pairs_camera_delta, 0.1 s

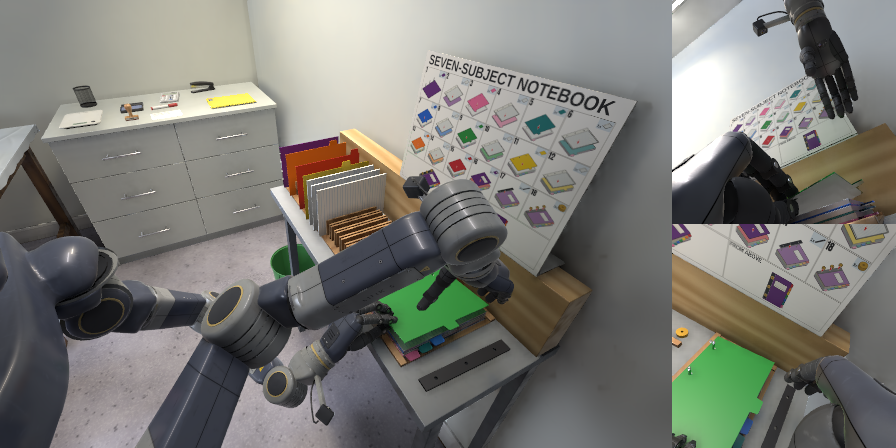R 188 113 540, -17 70 69, 90 -18 41, 96, tips 15 -12 123, 21 106 124, 4 106 125, -13 107 122, -28 104 102. L 106 192 665, 91 -10 40, -7 92 39, 0, tips 14 -39 125, 21 -50 125, 4 -53 126, -12 -52 121, -27 -50 109. Base. Camera 594, -1 -80 -60

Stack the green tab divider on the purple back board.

R: position x=+0 y=+0 z=+0 | L: position x=-7 y=+3 z=-2 rotation rx=+0.0 ry=+0.0 rz=+0.0 thumb thumb_x=+0 thumb_y=-3 thumb_z=-1 index index_x=+0 index_y=+2 index_z=-1 middle middle_x=+0 middle_y=+0 middle_z=+0 ring ring_x=+0 ring_y=+1 ring_z=+0 little little_x=+0 little_y=+1 little_z=+0 | base forward=+0 left=+0 turn_left=+0.0
